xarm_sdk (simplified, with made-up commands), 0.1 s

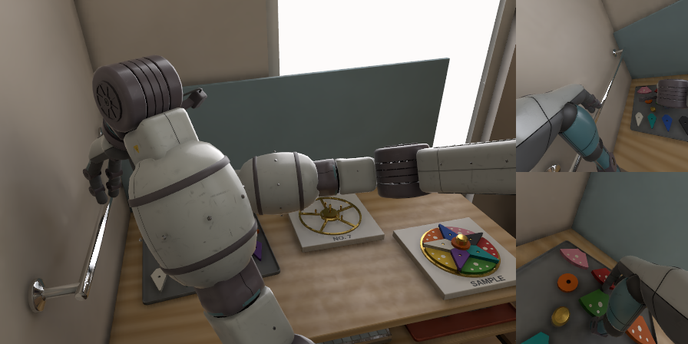R 875 -209 26, 1 -2 -100, 78 -63 2, 42, tips 22 15 153, 22 101 155, 8 54 93. L 724 70 359, 0 0 -100, -100 0 0, 119, tips 21 14 152, 30 -130 154, 6 -130 154. Base. Camera 211 367 723, 53 -68 -50, -80 -59 -5
right.set_servo_cartesian([875.1, -209.5, 25.7, 179.0, 0.6, 51.3])
right.set_gripper_position(298)
right.move_thumb(21.7, 15.5, 152.9)
right.move_index(21.6, 100.7, 154.5)
right.move_middle(8.3, 54.5, 93.2)
left.set_servo_cartesian([723.5, 70.5, 359.4, -179.9, 0.0, -89.9])
left.set_gripper_position(850)
left.move_thumb(21.4, 13.5, 151.9)
left.move_index(29.9, -129.6, 153.6)
left.move_middle(5.8, -130.1, 154.5)
base.move(0.0, 0.0, 0.0)

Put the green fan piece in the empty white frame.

right.set_servo_cartesian([874.3, -209.0, 25.7, 179.0, 0.5, 51.3])
right.move_thumb(21.7, 15.6, 152.9)
right.move_index(20.9, 100.9, 154.4)
right.move_middle(9.1, 54.5, 92.8)
left.set_servo_cartesian([722.9, 70.3, 359.8, -179.9, 0.0, -89.9])
base.move(-0.1, 0.0, 0.0)
